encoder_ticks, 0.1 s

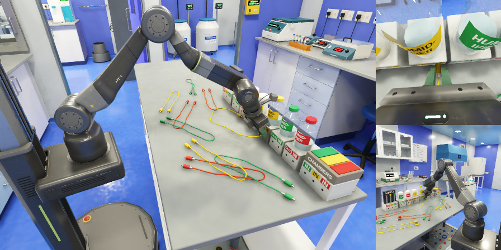R joints 19 55 64 8 34 -14, 719 -281 38, 46 -8 -88, -19 -98 0, 13. Torso joints 469. Base. Camera 124 -812 547, 37 76 -53, 90 -44 -2
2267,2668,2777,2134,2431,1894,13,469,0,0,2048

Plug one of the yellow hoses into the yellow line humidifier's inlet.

2268,2669,2778,2135,2432,1892,27,469,0,0,2048
